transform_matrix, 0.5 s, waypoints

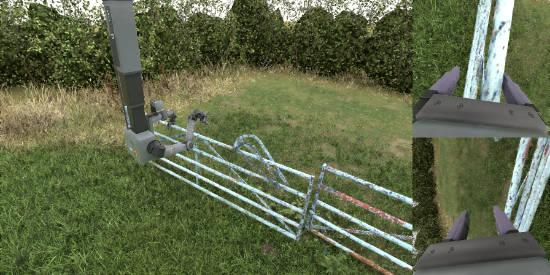R 725 -96 1149, 76 7 -65, -57 -41 -71, 56. L 628 531 886, 5 48 -88, 97 20 16, 94. Base. Camera -723 -1804 2174, 56 68 -48, 77 -64 -1
right matrix: 0.315 -0.572 0.758 0.725 -0.911 -0.406 0.072 -0.096 0.267 -0.713 -0.649 1.149; gripper: 0.056
left matrix: -0.256 0.966 0.046 0.628 0.855 0.203 0.477 0.531 0.452 0.161 -0.877 0.886; gripper: 0.094
base: 0.000 0.000 0.000

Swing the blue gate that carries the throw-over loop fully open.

right matrix: 0.315 -0.572 0.757 0.725 -0.911 -0.406 0.072 -0.097 0.267 -0.713 -0.649 1.150
left matrix: -0.087 0.985 -0.146 0.548 0.916 0.137 0.378 0.518 0.392 -0.101 -0.914 0.896
